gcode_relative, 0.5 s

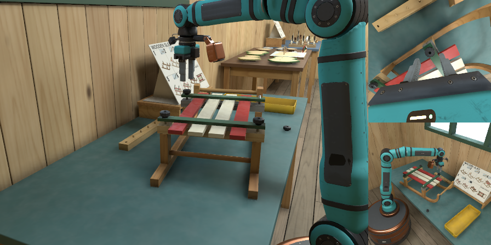R 610 -362 246, 0 0 -100, -28 -96 0, 48. Camera 275 813 482, 27 -91 -33, -96 -28 0

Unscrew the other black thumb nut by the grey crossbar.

G91 G1 X0.0 Y-1.6 Z-40.6
